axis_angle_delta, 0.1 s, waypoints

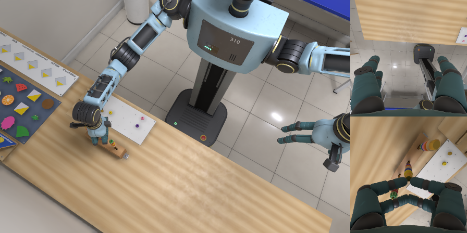R 582 -282 170, 0 0 -100, -84 -54 0, 4, tips 19 -10 109, 19 10 109, -19 4 107, -19 -6 107. L 404 341 518, 0 0 -100, 0 -100 0, 112, tips 19 66 131, 19 -66 131, -19 -66 131, -19 66 131. Base. Camera 716 68 1078, -36 -12 -93, -47 88 6

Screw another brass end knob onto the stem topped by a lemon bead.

right position: 0.0 0.0 -0.1; rotation: 0.05 -0.01 1.00 0.8; gripper: 0.0; thumb: 0.0 1.1 -1.0; index: 0.0 -1.7 -1.5; middle: 0.0 -1.3 -1.3; ring: 0.0 1.3 -1.2
left position: -0.1 0.0 0.0
base: 0.0 0.0 0.0
